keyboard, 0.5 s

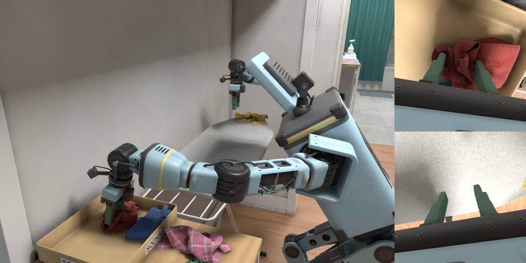R 202 425 1645, 0 100 0, 38 0 92, 49. L -263 569 857, -24 97 8, 31 0 95, 52. Base. Camera 1466, 0 33 95, 100 1 0

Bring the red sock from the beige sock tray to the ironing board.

L> d3 w11 x23
